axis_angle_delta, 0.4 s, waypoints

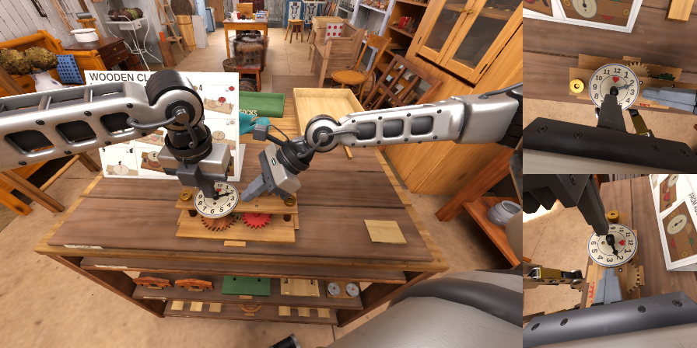R 390 -112 112, 15 68 -71, 98 -21 0, 0. L 409 -35 142, 9 -5 -100, -52 -86 0, 0. Base. Head -23 45. Camera 115 -31 466, 65 -27 -71, -39 -92 0

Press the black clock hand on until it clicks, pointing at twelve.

right position: 0.0 0.0 -0.2; rotation: -0.35 0.93 0.08 0.4
left position: -1.4 2.3 -0.2; rotation: -0.53 -0.77 -0.36 16.7
base: 0.0 0.0 0.0
head: 0.1 0.0
